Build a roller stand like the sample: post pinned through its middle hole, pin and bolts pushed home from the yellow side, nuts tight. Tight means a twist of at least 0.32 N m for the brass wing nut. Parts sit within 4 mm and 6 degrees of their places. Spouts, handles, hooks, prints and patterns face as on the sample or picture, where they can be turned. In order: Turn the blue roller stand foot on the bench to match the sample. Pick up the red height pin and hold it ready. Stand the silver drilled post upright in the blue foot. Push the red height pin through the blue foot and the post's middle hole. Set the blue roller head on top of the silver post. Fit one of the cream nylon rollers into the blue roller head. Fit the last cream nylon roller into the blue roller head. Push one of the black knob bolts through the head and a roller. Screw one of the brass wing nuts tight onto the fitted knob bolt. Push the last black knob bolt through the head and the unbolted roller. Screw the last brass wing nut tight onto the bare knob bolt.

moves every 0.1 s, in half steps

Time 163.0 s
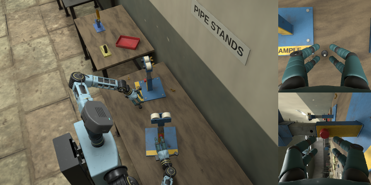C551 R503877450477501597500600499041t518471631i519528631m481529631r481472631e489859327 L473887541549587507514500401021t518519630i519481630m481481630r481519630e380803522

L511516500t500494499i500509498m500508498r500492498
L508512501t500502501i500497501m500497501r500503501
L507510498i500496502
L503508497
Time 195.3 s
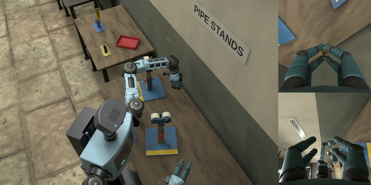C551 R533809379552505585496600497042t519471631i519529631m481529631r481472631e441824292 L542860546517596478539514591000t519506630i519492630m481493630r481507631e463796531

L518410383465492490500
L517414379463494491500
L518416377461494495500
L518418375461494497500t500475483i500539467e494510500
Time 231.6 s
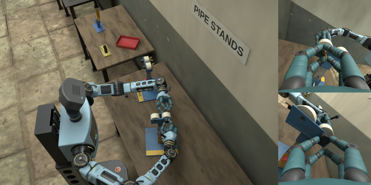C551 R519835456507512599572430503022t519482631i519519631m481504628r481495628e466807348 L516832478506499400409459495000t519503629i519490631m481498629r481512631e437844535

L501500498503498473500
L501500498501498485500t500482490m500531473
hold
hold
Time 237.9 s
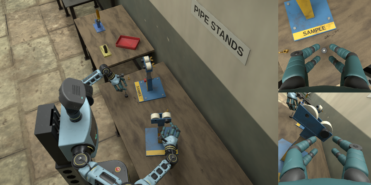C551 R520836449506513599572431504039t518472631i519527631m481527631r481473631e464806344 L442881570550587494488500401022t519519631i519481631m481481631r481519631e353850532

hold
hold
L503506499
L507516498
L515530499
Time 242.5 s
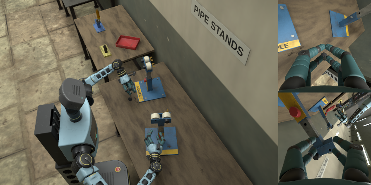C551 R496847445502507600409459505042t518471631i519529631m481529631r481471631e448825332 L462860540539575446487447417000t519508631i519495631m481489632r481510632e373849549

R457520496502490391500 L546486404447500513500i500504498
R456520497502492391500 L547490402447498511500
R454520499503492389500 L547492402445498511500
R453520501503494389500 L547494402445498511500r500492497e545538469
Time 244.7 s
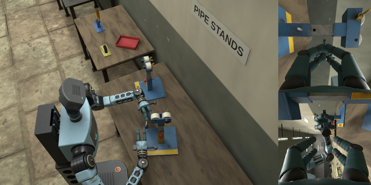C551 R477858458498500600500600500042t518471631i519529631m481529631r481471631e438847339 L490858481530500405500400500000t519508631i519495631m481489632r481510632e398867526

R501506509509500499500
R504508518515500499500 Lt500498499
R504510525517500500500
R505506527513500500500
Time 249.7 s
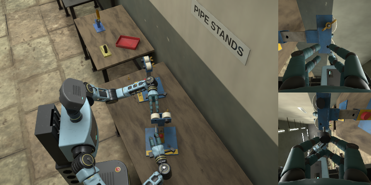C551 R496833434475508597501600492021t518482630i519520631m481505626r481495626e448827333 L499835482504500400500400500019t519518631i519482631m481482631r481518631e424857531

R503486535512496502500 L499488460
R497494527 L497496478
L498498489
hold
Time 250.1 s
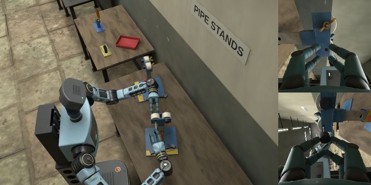C551 R496832438474505596500600495021t518482630i519520631m481505626r481495626e451829337 L499834478503500400500400500019t519518631i519482631m481482631r481518631e425858529

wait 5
L497500501
hold
hold
R499500504 Lt500496501i500504501m500506500r500495500
R498500506t500529485i500455468 L497498497
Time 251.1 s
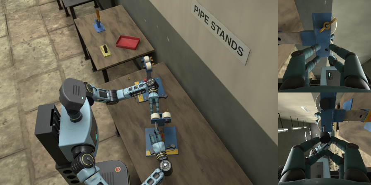C551 R496832439474505596500600495021t518482630i519520631m481505626r481495626e451829337 L500834478503500400500400500018t519517631i519483631m481483631r481517631e425858529

R499500508 Lt500496500i500505500m500506500r500495500
R497500509500502500500 L498500495t500494500i500506500m500506500r500495500
R497500509 L498500495t500494500i500506500m500506500r500495500
R497500508 L498500495503500499500t500495500i500506500m500506500r500495500
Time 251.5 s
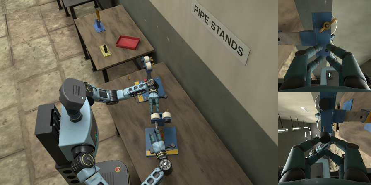C551 R496832440475505597500600495021t518482630i519520631m481505626r481495626e451830337 L500834477503500400500400500005t519510631i519490631m481491631r481511631e425858529

R498498506 L498498495t500494500i500506500m500505500r500495500
R498498506 L498498495r500495500
Lt500492497i500512495m500512495r500489495
Lt500488494i500518491m500518491r500483491
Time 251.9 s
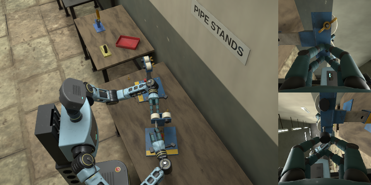C551 R496832441475505597500600495021t518482630i519520631m481505626r481495626e452830338 L500834476503501400500400499000t519506632i519494632m481494632r481507632e425858529

Lt500496498i500507497m500507497r500494497
Li500507497
Li500506497m500505497
hold
Lt500497498
R497498503 Li500506497r500495497
R496498505 L498500499r500495498
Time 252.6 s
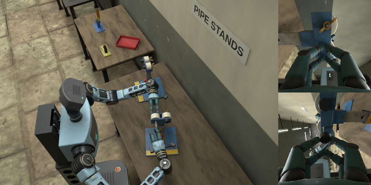C551 R496832441475505597500600495021t518482630i519520631m481505626r481495626e452830338 L500834476503501400500400499000t519506631i519494631m481495631r481507631e425858529

R496498511 Lm500505498
R497498516 Li500505498
R497498520 L499498497t500497499r500495498
R496498522 L498498495
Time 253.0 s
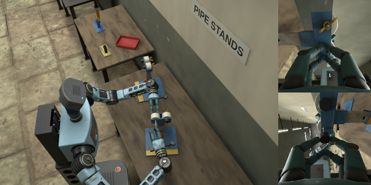C551 R496832443475505597500600495021t518482630i519520631m481505626r481495626e452830339 L500834476503501400500400499000t519506631i519494631m481495631r481507631e425858529

R496500522 L498498493
R496500518 Lt500492496i500512494m500512494r500488494
Lt500481489i500528481m500528481r500472482
Lt500472481i500539467m500539467r500461468
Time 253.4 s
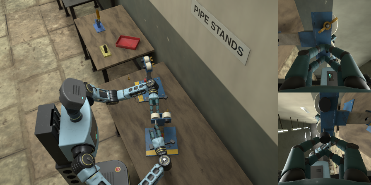C551 R496832446475505597500600495021t518482630i519520631m481505626r481495626e453831340 L500834476503501400500400499000t519505630i519495630m481496630r481505630e425858529

L498498495t500472480i500540465m500539465r500461466
Rt501529486i499454467 Lm500539466r500461467
Lt499473481
Li500540466m500540466r500461467
R496498505
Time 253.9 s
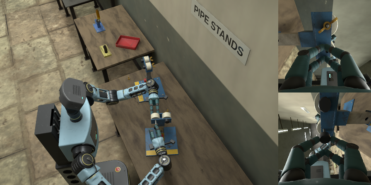C551 R496832446475505597500600495021t519482630i519520631m481505626r481495626e453831340 L500834476503501400500400499000t519504629i519495630m481496630r481505630e425858529

R496500511 Li500539466m500538466r500462467
R497500520 L498500495t500479486i500534474m500533474r500467475
R497500527 Lt500484491i500526482m500525482r500475483
R496498530 L498500493t500491494i500517489m500517489r500483489
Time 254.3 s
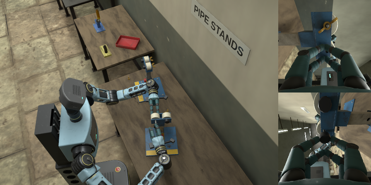C551 R496832448475504597500600495021t519482630i519520631m481505626r481495626e454832342 L500834476503501400500400499000t518505630i519495630m481496630r481506630e425858529

R497498533 Lt500497498i500508496m500507496r500493496
R497498533 Lt500501500i500501499m500501499r500499499
R497500533 Lm500501499r500499499
R497500527 Lt500494497i500509495m500509495r500491495
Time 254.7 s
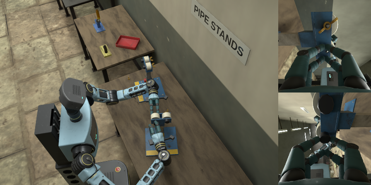C551 R496832453475505597500600495021t519482630i519520631m481505626r481495626e456832345 L500834475503501400500400499000t518507630i519494630m481495630r481507630e425858529

R497500520 Lt500482490i500525483m500525483r500474483
R498498512 L498498495t500501501i500499501m500499501r500501501
R497498508 Lt500501502
Li500499502m500499502r500501502
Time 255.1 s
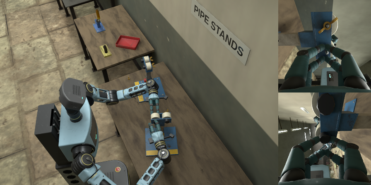C551 R496832455475505597500600495021t519482630i519520631m481505626r481495626e457833346 L500834476503501400500400499000t519507630i519494630m481494630r481507630e425858529

Lt500499501r500499501
Lt500499501i500501501m500501501r500498501
Lt500493496i500511494m500511494r500489494
L498500493t500482489i500528482m500527482r500473483
R497498501 L496500499t500473481i500539467m500539467r500462468
R498498499 L497498503t500473481i500539466m500539466r500461467
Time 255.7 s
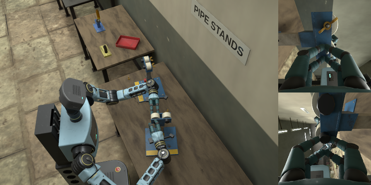C551 R496832455475505597500600495021t519482630i519520631m481505626r481495626e457833346 L500834476503501400500400499000t519504629i519495630m481496630r481505630e425858529

Li500539467m500538467r500462468
Lt500474482m500538467
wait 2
Rt500522491i500462478m500479487r500521487
Rt500508498i500486495m500492496r500507496 Lt500475482i500538467m500537467r500463468
Rt500499500i500501500m500501500r500499500 Lt500480487i500533475m500532475r500469476
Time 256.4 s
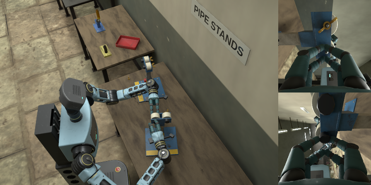C551 R496832455475505597500600495022t519481631i519520631m481505626r481495626e457833346 L500834476503501400500400499000t519504629i519495630m481496630r481505630e425858529

Rt500497500i500503500m500503500r500497500 Lt500486491i500525483m500524483r500476484
R498500499t500495500i500504500m500505500r500496500 Lt500492495i500516490m500515490r500485491
Rt500490500i500508499m500515503r500485503 Lt500498498i500507496m500506496r500495496
Rt500493500i500508499m500517504r500483504 Lt500502500i500500499m500500499r500501499
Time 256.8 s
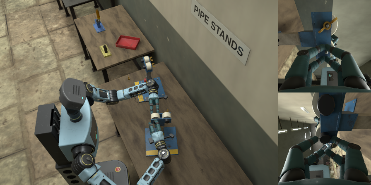C551 R496832455475505597500600495034t519476631i519525631m481512627r481489627e457833346 L500834476503501400500400499000t519506629i519495630m481495630r481506630e425858529

Ri500504500m500515504r500485504 Lm500500499
Rm500510502r500490502 Li500500499
Ri500499500
Lt500489495i500516491m500516491r500484491
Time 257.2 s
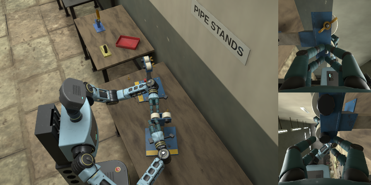C551 R496832455475505597500600495042t519472631i519530631m481527631r481474631e457833346 L500834476503501400500400499000t519508629i519493630m481494629r481508629e425858529

Lt500479487i500530477m500530477r500470478
Rr500499500 Lt500478485i500533473m500532473r500467474
Lt500485490i500525482m500524482r500475482
Lt500491495i500516490m500516490r500484490
Lt500498499i500507496m500507496r500493496
Lt500504502i500497501m500497501r500503501
Li500497501m500496501r500503501
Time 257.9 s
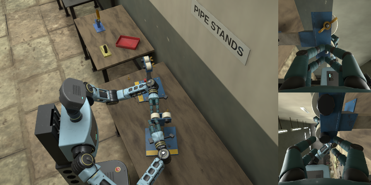C551 R496832455475505597500600495041t519472631i519529631m481528631r481472631e457833346 L500834476503501400500400499000t519507629i519495628m481495628r481507628e425858529

Lt500503501m500497501
Lt500494497i500509496m500509496r500491496
Lt500482490i500525484m500526484r500475484
Lt500474483i500535470m500535470r500465471
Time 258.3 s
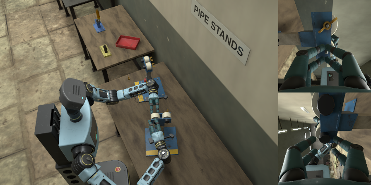C551 R496832455475505597500600495041t519472631i519529631m481528631r481472631e457833346 L500834476503501400500400499000t519507628i519496628m481495628r481506628e425858529

Lt500479486i500529476m500530475r500470476
Lt500486492i500522485m500522484r500478485
Lt500492496i500513492m500513492r500486492
Lt500499499i500504497m500504497r500495497
Lt500504502i500495502m500496502r500504502
Lt500504502r500504502
hold
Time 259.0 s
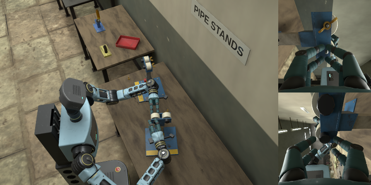C551 R496832455475505597500600495041t519472631i519529631m481528631r481472631e457833346 L500834476503501400500400499002t519510629i519492629m481493629r481509629e425858529

Lt500490495i500515492m500515491r500485492
Lt500478487i500530478m500530478r500470478
Lt500475483i500534471m500534470r500466471
Lt500482488i500526479m500527479r500473479
Lt500488493i500518487m500519487r500481487
Lt500494497i500510494m500510494r500490494
Lt500500501i500501500m500501500r500499500
Lt500504502i500495502m500496502r500504502
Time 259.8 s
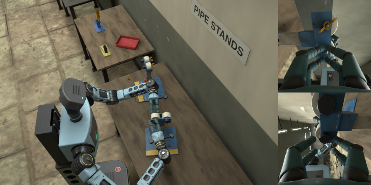C551 R496832455475505597500600495041t519472631i519529631m481528631r481472631e457833346 L500834476503501400500400499000t519508628i519495627m481495628r481507628e425858529

Li500495502
Li500497502
Lt500492496i500512494m500512494r500488494
Lt500480489i500528481m500528481r500472481
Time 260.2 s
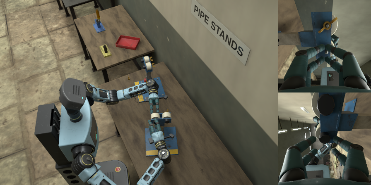C551 R496832455475505597500600495041t519472631i519529631m481528631r481472631e457833346 L500834476503501400500400499000t519507628i519496627m481495627r481507628e425858529

Lt500474483i500535470m500535470r500465471
Lt500480488i500528478m500528477r500471478
Lt500487493i500520486m500521486r500479486
Lt500493497i500512493m500512493r500487493
Lt500499500i500503498m500503498r500497498
Lt500505502i500495502m500495502r500504502
Lt500504502m500496502r500504502
hold
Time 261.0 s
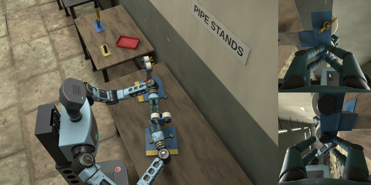C551 R496832455475505597500600495041t519472631i519529631m481528631r481472631e457833346 L500834476503501400500400499001t519510629i519493628m481493628r481509628e425858529

Lt500492497i500510495m500511495r500490495
Lt500480489i500527483m500527482r500473483
Lt500473482i500536471m500535470r500464471
L497498503t500479485i500531474m500531473r500469474
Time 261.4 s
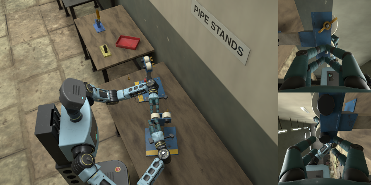C551 R496832455475505597500600495041t519472631i519529631m481528631r481472631e457833346 L500834476503501400500400499000t519506628i519497626m481496627r481506627e425858529

L497498516t500488492i500518487m500518486r500481486
R497498497 L496492530t500506501i500495500m500495500r500504500
L494474547504496501500t500516503i500480504m500480504r500518504e502488520
R498498495 L491448561509490503500t500516504i500480505m500480505r500518505e499482534
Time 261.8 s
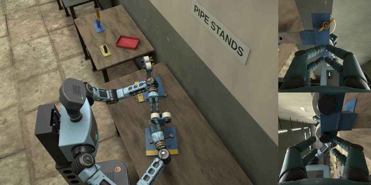C551 R496832455475505597500600495041t519472631i519529631m481528631r481472631e457833346 L499833480504501400500400499004t519512629i519492627m481491627r481510627e425857531

R498500495 L483420572520480505500t500510503i500486504m500486504r500513504e490472552
R498500495 L473406584525472507500t500502501i500495502m500495501r500504501
R498500495 L459410598528466512500t500498500i500500501m500501500
R498498495 L450426614526462516500m500502500r500498500
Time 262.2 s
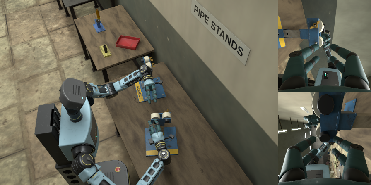C551 R496832454475504597500600495041t519472631i519529631m481528631r481472631e457833345 L496819495518515403505401486027t519521631i519479631m481478631r481522631e421851542

R498498495 L444446624527460520500t500498500i500502500m500503500r500498500
R498498495 L440466629526458522500t500498500i500502500r500497500e423460568
R498500493 L437484632523454525500i500502500m500502500e419466554
R498500493 L437498632520452528500e417472543
